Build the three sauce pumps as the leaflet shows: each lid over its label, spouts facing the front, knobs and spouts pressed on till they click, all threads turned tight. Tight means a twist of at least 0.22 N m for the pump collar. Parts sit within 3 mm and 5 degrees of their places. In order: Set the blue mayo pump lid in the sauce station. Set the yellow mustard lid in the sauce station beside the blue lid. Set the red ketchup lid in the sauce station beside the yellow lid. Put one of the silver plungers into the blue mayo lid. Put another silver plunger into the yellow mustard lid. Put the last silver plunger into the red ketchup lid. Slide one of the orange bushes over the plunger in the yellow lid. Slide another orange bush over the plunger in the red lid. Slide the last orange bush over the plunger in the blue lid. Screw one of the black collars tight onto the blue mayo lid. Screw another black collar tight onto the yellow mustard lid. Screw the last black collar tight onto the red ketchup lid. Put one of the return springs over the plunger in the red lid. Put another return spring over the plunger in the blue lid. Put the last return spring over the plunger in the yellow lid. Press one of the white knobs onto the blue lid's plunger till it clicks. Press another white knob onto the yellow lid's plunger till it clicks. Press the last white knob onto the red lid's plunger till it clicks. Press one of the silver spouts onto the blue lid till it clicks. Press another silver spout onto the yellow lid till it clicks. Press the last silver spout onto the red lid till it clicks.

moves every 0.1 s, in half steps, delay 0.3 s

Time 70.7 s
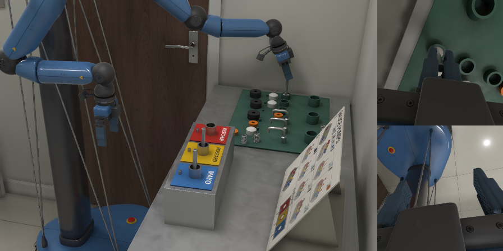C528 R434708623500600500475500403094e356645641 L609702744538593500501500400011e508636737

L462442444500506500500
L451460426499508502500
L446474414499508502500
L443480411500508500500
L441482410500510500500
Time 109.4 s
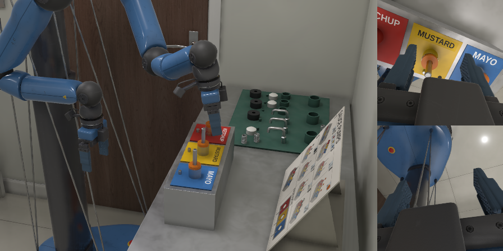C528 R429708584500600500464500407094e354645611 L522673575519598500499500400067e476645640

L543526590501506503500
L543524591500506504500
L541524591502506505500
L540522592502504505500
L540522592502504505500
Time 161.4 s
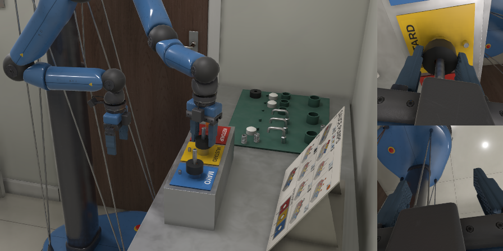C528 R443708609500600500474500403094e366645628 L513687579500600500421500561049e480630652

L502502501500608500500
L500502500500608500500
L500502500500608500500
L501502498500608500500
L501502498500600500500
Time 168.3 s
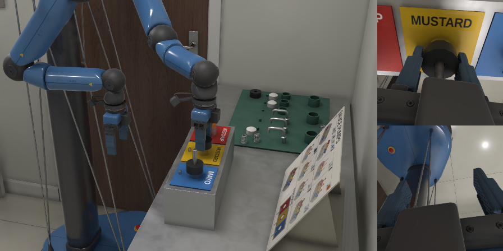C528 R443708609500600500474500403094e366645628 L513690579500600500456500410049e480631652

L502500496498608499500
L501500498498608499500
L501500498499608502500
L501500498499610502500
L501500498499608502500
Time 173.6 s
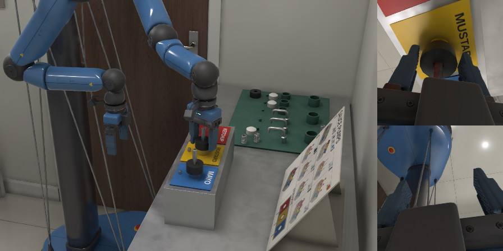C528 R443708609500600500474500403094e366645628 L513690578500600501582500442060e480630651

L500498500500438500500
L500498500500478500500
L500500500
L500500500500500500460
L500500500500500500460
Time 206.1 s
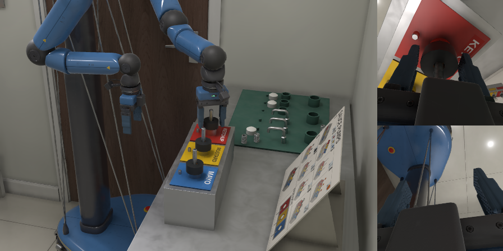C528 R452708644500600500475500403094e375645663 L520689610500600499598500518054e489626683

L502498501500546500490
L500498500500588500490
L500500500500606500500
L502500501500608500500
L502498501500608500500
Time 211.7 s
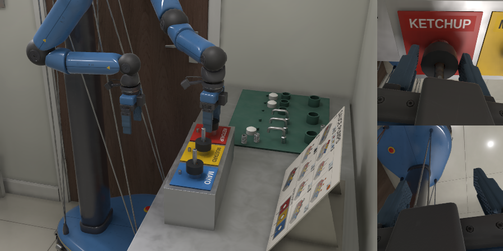C528 R452708644500600500475500403094e375645663 L520690609499600500471500404060e489625683

L500500500500390500500
L500498500500390500500
L500498500500392500500
L500500500500392500500
L500500500500392500500
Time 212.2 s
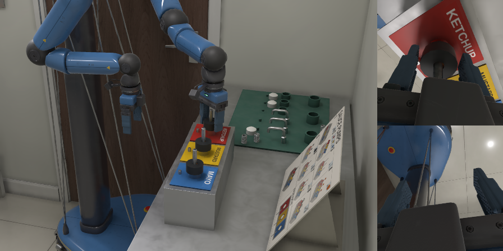C528 R452708644500600500475500403094e375645663 L520690609499600500560500420060e489625683

L500498500500398500500
L500500500500436500500
hold
hold
L500498500500500500460
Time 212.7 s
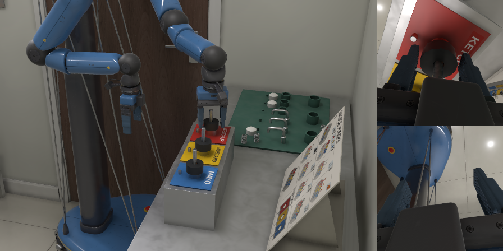C528 R452708644500600500475500403094e375645663 L520689609500600499599501514060e489626683

L499498502500500500460
L499498502500500500460
L500500500500500500460
L502500501500500500490
L502500501500500500490
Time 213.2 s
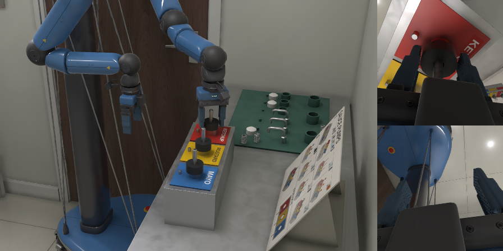C528 R452708644500600500475500403094e375645663 L520689609500600499598501518055e489626683

L502500501500508500490
L500500500500546500500
L500500500500588500500
L500500500500606500500
L502500501500608500500
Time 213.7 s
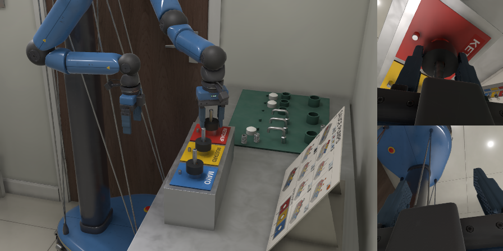C528 R452708644500600500475500403094e375645663 L520689609500600499599501516049e489626683

L502500501500610500500
L502500501500610500500
L503500499500608500500
L503500499500608500500
L503500499498610499500
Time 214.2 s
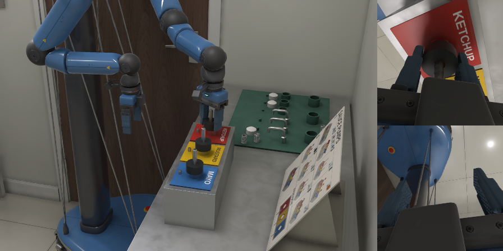C528 R452708644500600500475500403094e375645663 L520690610499600500570501429049e489626683

L503500499500610500500
L503500499500608500500
L503502499497608501500
L503502499499608502500
L503502499500610500500
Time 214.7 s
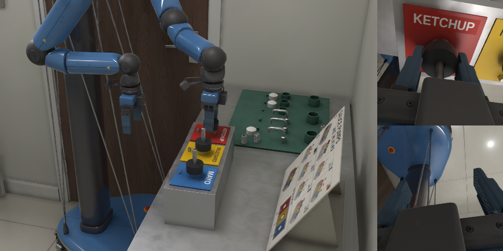C528 R452708644500600500475500403094e375645663 L520690610499600501464500407049e489625683

L501502498499610502500
L501500498499608502500
L501502498499608502500
L501502498500610500500
L501502498500610500500
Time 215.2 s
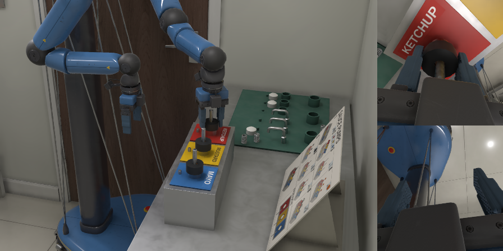C528 R452708644500600500475500403094e375645663 L520690610500600501401500483049e489625682

L501502498499608502500
L500502500499608502500
L500502500500610500500
L500502500500610500500
L500500500502608501500
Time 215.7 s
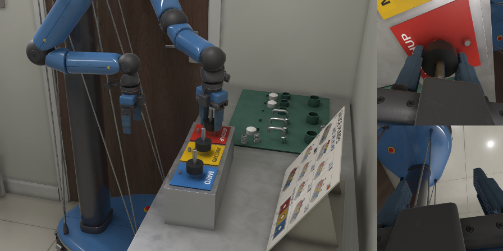C528 R452708644500600500475500403094e375645663 L520690610500600500435500576049e489625683

L500500500502608501500
L500502500500610500500
L500502500500610500500
L500500500500602500500
L502500501500562500500
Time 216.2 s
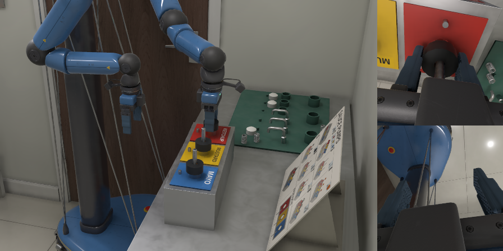C528 R452708644500600500475500403094e375645663 L520690609500600500523500597049e489626683

L502500501500520500500
hold
hold
L502500501501500498511
L502500501501492498500
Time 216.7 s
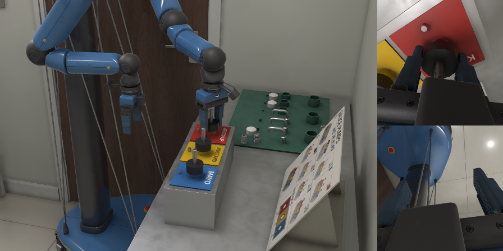C528 R452708644500600500475500403094e375645663 L520690609500600499580501559049e489626683

L502500501501454498500
L500500500501414498500
L498500499500396500500
L498500499500392500500
L500500500500390500500
L500500500500392500500
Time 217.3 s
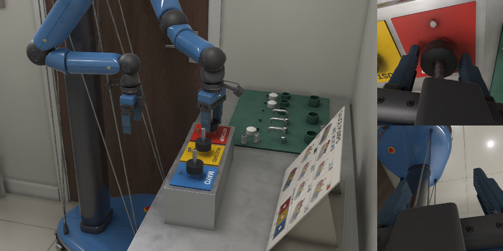C528 R452708644500600500475500403094e375645663 L520690610501600500547500588060e489626683

L502500501500392500500
L500498500500390500500
L500498500500390500500
L500500500501392498500
L499500502501392498500
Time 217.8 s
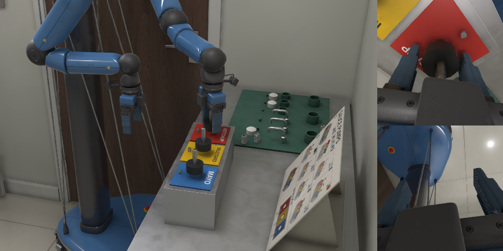C528 R452708644500600500475500403094e375645663 L520691609500600500448500585060e489625683

L497498501500392500500
L500500500500392500500
L502500501500392500500
L500500500500392500500
L500500500500392500500
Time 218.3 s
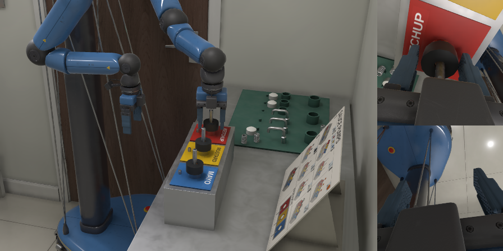C528 R452708644500600500475500403094e375645663 L520690610500600501400500498060e489625682

L500500500498392499500
L499500502498390499500
L499500502500390500500
L500498500500392500500
L500500500500392500500
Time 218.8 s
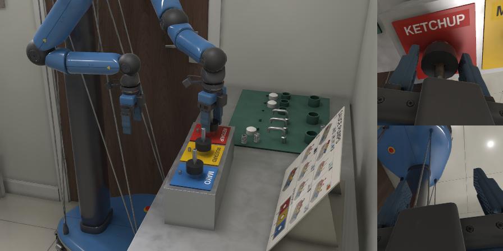C528 R452708644500600500475500403094e375645663 L520691610500600500451500413060e489625682

L500500500500392500500
L500500500500392500500
L500500500500390500500
L500500500501390498500
L500498500501392498500
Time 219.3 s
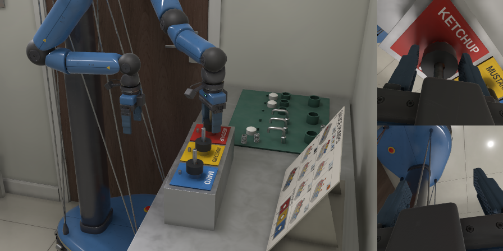C528 R452708644500600500475500403094e375645663 L520691610499600500541500409060e489625683

L499498497498392499500
L500500500498398499500
L500500500500438500500
L500500500500480500500
hold
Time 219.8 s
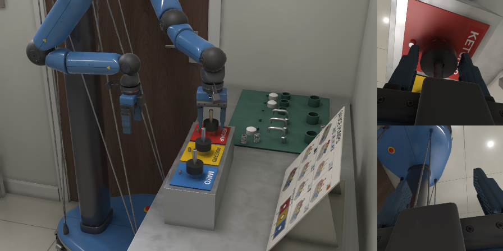C528 R452708644500600500475500403094e375645663 L520690609500600500600500499060e489625683

L499500502500500500460
L499500502500500500460
L500500500500500500460
hold
hold
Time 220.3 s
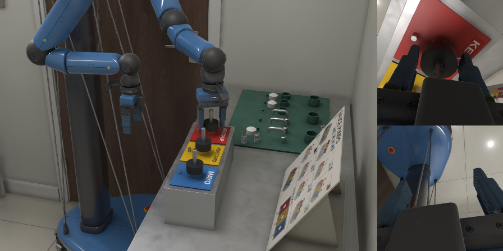C528 R452708644500600500475500403094e375645663 L520691609500600500598500517060e489626683

L502500501501500498460
L502500501500508500490
L502500501500544500490
L502500501501582498490
L502500501500600500500
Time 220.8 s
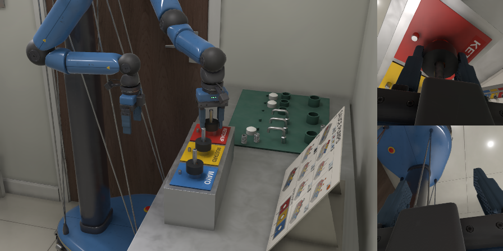C528 R452708644500600500475500403094e375645663 L520691609500600500599500517048e489626683

L502500501500604500500
L502500501500604500500
L502500501500606500500
L502500501500604500500
L502500501500604500500
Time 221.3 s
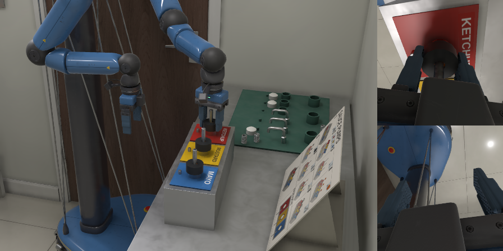C528 R452708644500600500475500403094e375645663 L520691609500600500580500440048e489626683

L503500499500604500500
L503500499500604500500
L503500499500604500500
L503500499502604501500
L503500499502604501500
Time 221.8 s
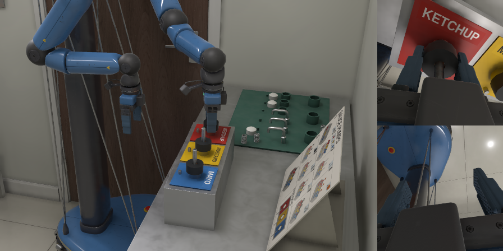C528 R452708644500600500475500403094e375645663 L520691610500600500493500400048e489625683

L503500499500604500500
L503500499500604500500
L503500499500604500500
L503500499500604500500
L503500499501604498500
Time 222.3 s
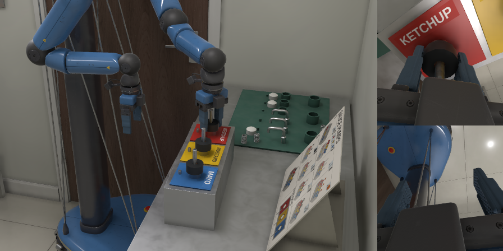C528 R452708644500600500475500403094e375645663 L520691610500600500413500451048e489625683

L501500498503604499500
L501500498502596501500
L504500497500564500500
L504500497498530499490
L503500499500512500490
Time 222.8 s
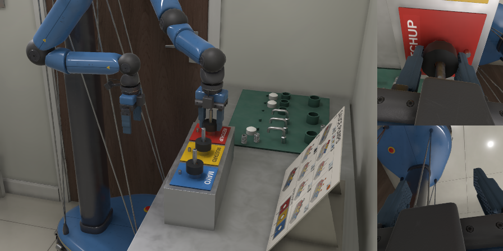C528 R452708644500600500475500403094e375645663 L520691610500600501409500543048e489625683

L504500500500506500490
hold
hold
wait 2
L504500500500506500511
hold
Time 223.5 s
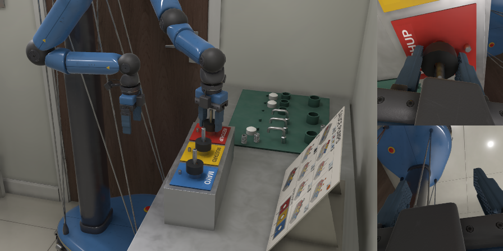C528 R452708644500600500475500403094e375645663 L520691610500600501419500559049e489625682

hold
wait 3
L498484499
L498454499
L497426501500500500478
L499406502
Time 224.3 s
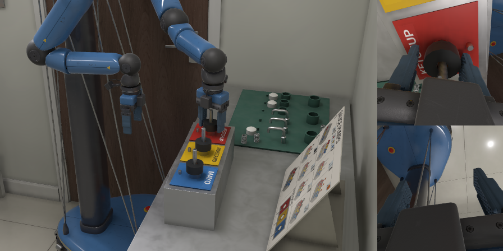C528 R452708644500600500475500403094e375645663 L520691610500600501420499560060e489625682

L503414504500494500500
L509442509500486500500
L514478518500478500500
L520504523500470500500
L523522526502464501500
